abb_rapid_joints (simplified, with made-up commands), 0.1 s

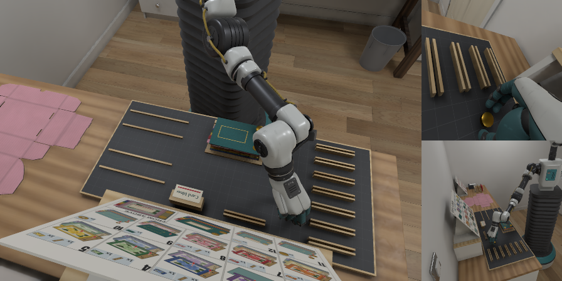R joints 38 24 45 17 -49 2, 592 -497 37, 0 0 -100, 95 -32 0, 36, tips 15 21 124, 23 72 125, 6 73 125, -10 40 66, -21 39 60. Torso joints 428. Base. Camera 600 -789 725, -37 38 -85, 75 66 -3
MoveAbsJ [38.4,24.4,44.9,17.5,-49.1,2.4], v10, fine, tool0;
g_MoveTo 36.0;
Set_thumb [14.9,21.3,124.0];
Set_index [23.4,71.9,124.9];
Set_middle [6.0,72.7,125.3];
Set_ring [-9.8,40.4,66.2];
Set_little [-21.5,38.8,59.8];
Set_torso [428.2];
Set_base [0.0,0.0,0.0];

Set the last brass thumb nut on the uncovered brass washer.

MoveAbsJ [38.9,24.2,43.0,17.6,-47.6,1.8], v80, fine, tool0;
g_MoveTo 35.8;
Set_thumb [15.1,21.2,124.0];
Set_ring [-9.8,40.4,66.3];
Set_little [-21.3,38.8,59.9];
